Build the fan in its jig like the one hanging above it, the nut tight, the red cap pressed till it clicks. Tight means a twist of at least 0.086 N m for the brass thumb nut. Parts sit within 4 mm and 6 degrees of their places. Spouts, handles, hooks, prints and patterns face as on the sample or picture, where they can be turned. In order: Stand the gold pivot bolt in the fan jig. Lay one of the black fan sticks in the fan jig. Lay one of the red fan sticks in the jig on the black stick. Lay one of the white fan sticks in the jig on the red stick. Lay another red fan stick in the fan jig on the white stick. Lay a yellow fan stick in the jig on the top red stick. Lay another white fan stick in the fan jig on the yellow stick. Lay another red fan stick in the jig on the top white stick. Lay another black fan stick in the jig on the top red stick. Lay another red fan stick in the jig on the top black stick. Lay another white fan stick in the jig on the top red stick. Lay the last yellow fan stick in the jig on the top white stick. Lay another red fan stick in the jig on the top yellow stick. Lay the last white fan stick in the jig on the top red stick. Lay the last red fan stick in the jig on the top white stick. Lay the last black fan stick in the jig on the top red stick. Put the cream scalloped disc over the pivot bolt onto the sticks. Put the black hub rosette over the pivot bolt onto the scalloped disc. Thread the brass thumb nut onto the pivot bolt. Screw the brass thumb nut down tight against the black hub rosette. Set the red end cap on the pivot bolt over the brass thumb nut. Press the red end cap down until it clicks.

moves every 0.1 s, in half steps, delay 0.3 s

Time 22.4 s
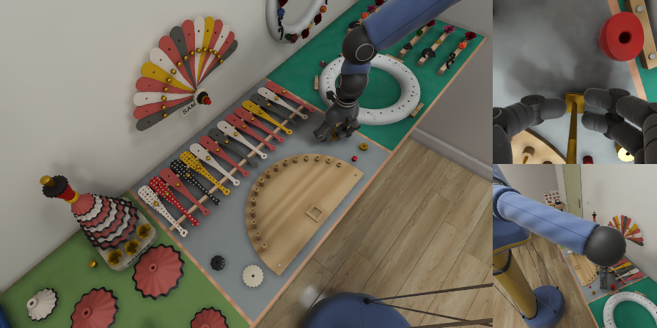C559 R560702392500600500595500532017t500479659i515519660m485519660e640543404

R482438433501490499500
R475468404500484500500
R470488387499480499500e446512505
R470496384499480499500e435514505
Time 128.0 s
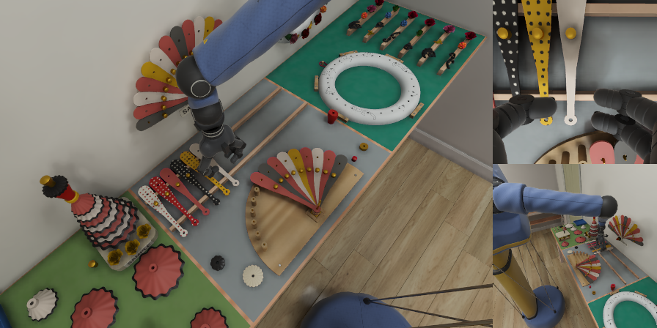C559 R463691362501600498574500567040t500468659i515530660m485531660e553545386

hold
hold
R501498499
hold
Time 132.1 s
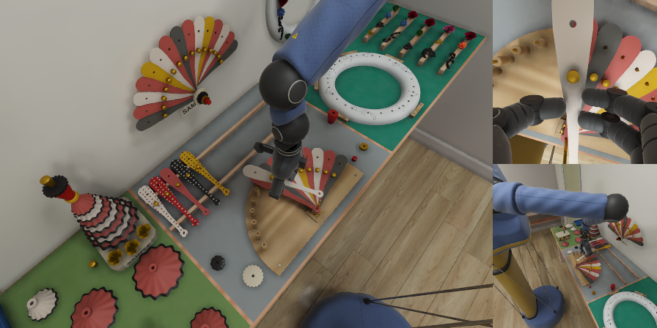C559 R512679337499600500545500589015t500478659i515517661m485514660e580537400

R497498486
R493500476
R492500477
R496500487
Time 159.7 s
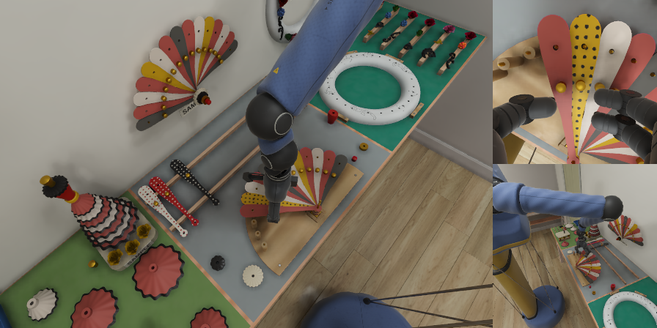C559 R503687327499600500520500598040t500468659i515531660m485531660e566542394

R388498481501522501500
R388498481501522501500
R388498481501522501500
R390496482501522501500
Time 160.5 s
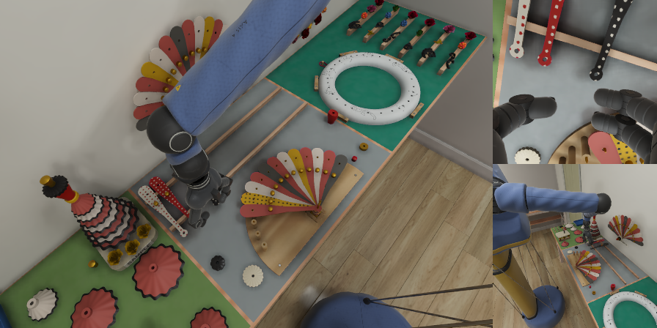C559 R456686322501600500553500585040t500468659i515531660m485531660e537546375

R395518497501522501500
R409532508501520501500
R426544519501516504500
R448544527501510504500
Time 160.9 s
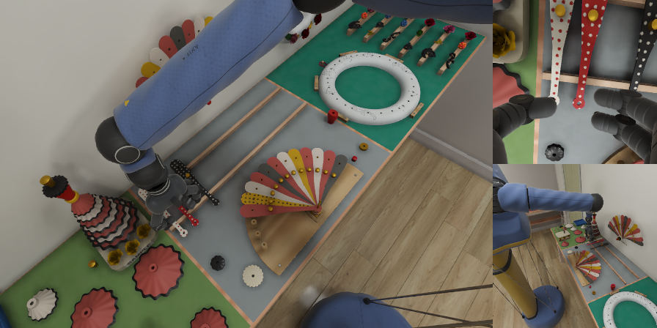C559 R432688320501600499566500575040t500468659i515531660m485531660e522550360

R469536522503506503500
R484520513503504503500
hold
hold
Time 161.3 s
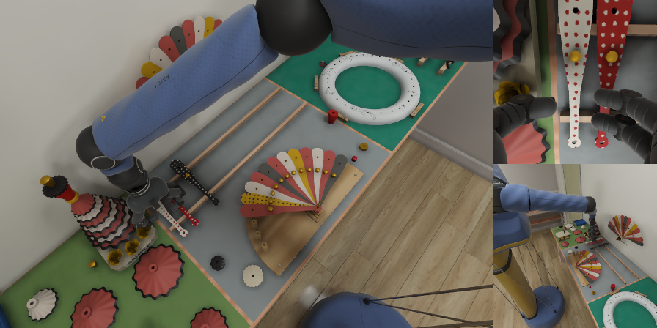C559 R418696324501600499573500568040t500468659i515531660m485531660e512558346

hold
hold
R497510503t500505500i500495500m500495501
R493518507501500499500
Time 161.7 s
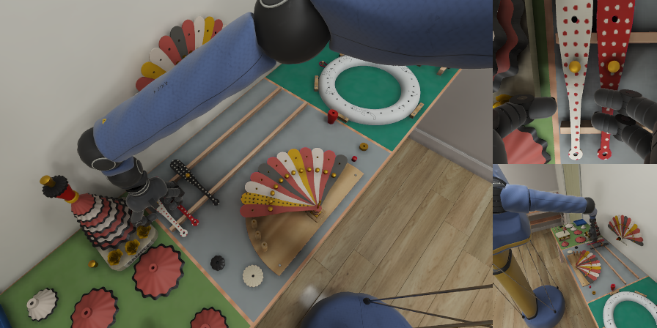C559 R417698325500600500574500567040t500468659i515531660m485531660e511560343

R494522506t500504500i500495500m500495500
R496516501t500503500i500495500m500494500
R499510499i500495500m500494500
R500504497t500502500i500495500
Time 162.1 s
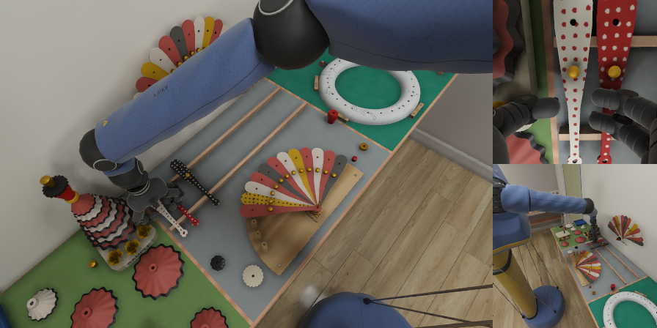C559 R416701326500600500574500567032t500473659i515527660m485527661e511561342

Rt500503500i500495500m500494500
Rt500503500i500495500m500494500
Rt500504500i500495500m500494500
Rt500504500i500495500m500494499
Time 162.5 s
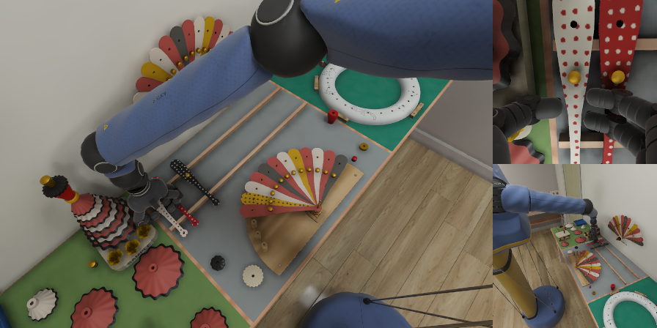C559 R415703327500600500574500567023t500475658i515521660m485521661e510563340

Rt500504500i500495500m500494499
Rt500499500i500500499m500498500
Rt500501499i500498499m500499499
Rt500502498i500498498m500499499
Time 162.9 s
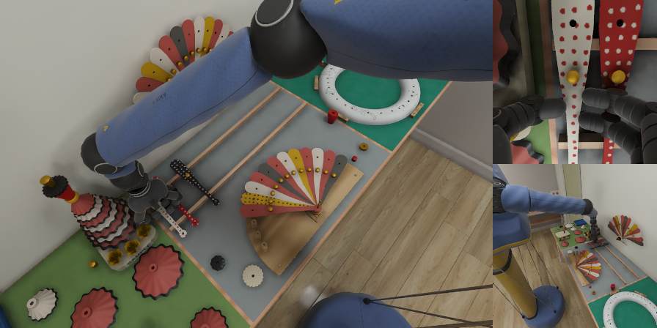C559 R416703327500600500574500567014t500479659i515517660m485515660e510563339

R503496497t500504498i500497499m500498499
R504486496t500503499
R507472493
R517446486500494500500
R530424482500488500500
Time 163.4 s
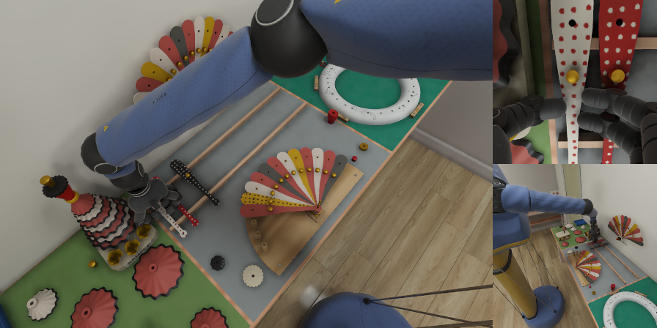C559 R416703327500600500574500567014t500479658i515516660m485514660e510563339

R544410482500478500500
R559408483499470499500
R579428489499468499500
R596456492499466499500
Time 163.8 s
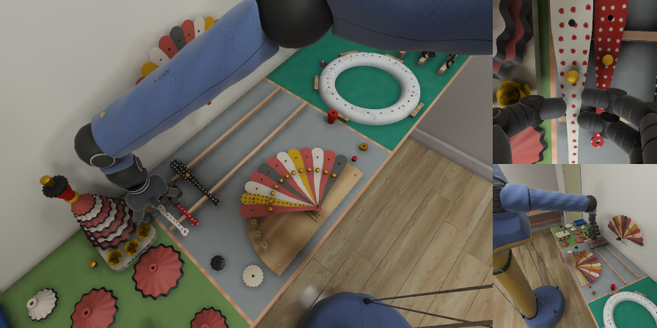C559 R420691324500600501570500571013t500479659i515516660m485514660e513556347

R610480495497466497500
R613492498499468496500
R615500499500470497500
R615500499500470497500
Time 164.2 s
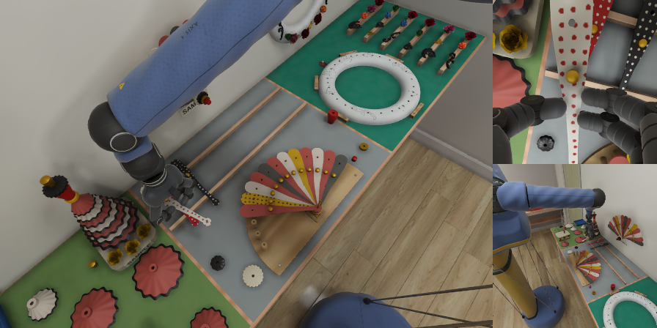C559 R437678322499600501551500586013t500479659i515516660m485514660e523543363

R616500501499470499500
R615500499499470499500
R615500499500470497500
R615500499500470497500e559486540
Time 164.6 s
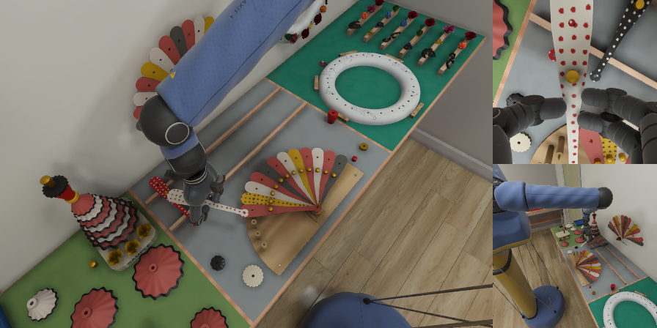C559 R461678322499600501532499595013t500479659i515516660m485514660e536539376

R612500499500470497500e562486540
R612498499499470499500e562484537
R605500498499472499500e562492534
R596502498500476497500
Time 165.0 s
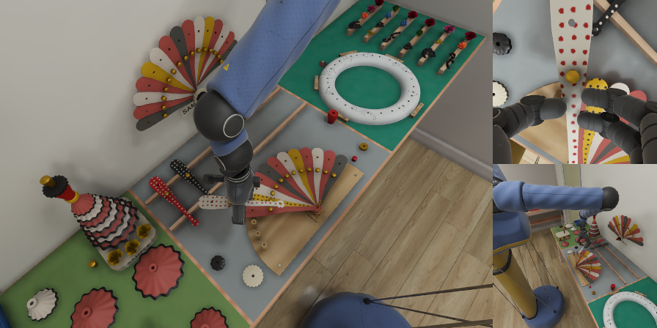C559 R485678322499600501510499599013t500479659i515516660m485514660e549536386

R568504498500484497500
R541506496
R518504496499498499500
R506500497
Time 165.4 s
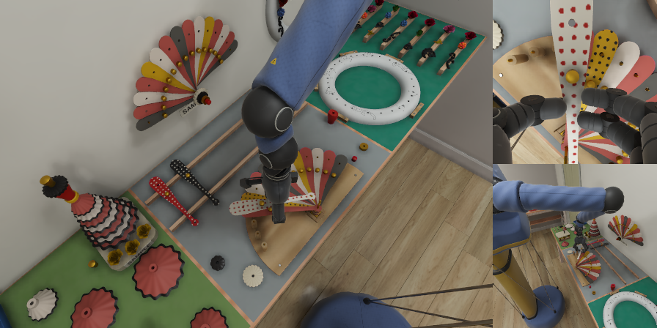C559 R506679322499600500491500600013t500479659i515516660m485514660e562534393

hold
hold
R503498486
R506498475
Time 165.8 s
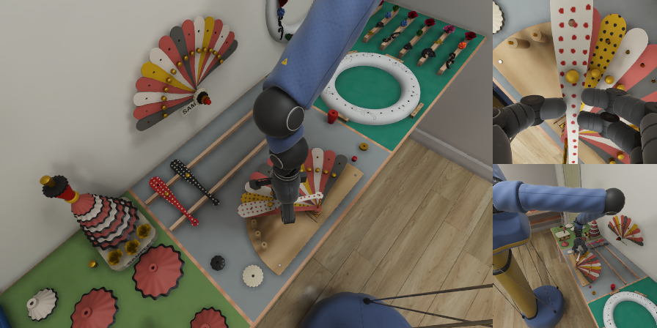C559 R510680322500600500489500599013t500479659i515516660m485514660e565534394

R506498477
R503500489
R501506496
R500512497
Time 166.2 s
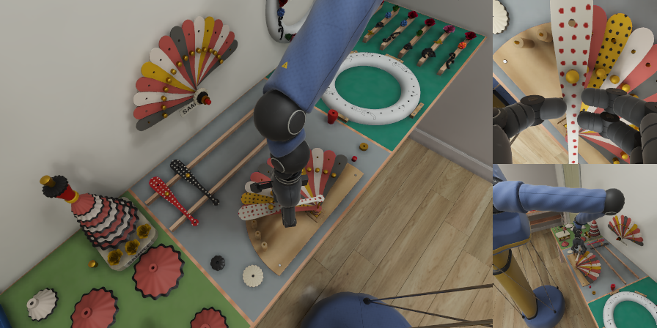C559 R510680319500600499489501599013t500479659i515516660m485514660e564535394

R500510497
hold
hold
hold
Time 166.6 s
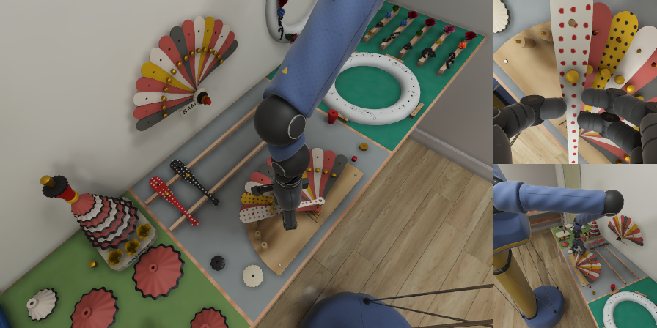C559 R511682319500600499489501599013t500479659i515516660m485514660e563536393

R500514497
R499530499
R501534499
R501526499
R500514497
